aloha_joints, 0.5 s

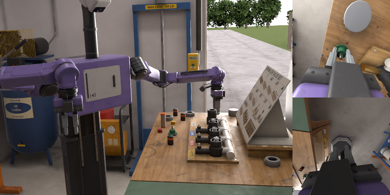R joints 144 78 48 126 -37 -115 113, 390 -309 187, 0 0 -100, -50 -86 0, 23. L joints 131 123 61 92 -71 -119 64, 260 679 29, 0 0 -100, 77 -63 0, 29. Torso joints 752. Base. Camera 1395 -799 553, -75 62 -23, 65 76 -4
[2.278, 2.152, 1.058, 1.607, -1.234, -2.078, 1.123, 0.31, 2.521, 1.363, 0.839, 2.208, -0.649, -2.003, 1.978, 0.25, 0.752, 0.000, 0.000, 0.000]

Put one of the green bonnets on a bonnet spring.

[2.183, 2.014, 1.162, 1.811, -0.982, -2.229, 1.405, 0.00, 2.521, 1.363, 0.839, 2.208, -0.650, -2.003, 1.977, 0.25, 0.752, 0.000, 0.000, 0.000]
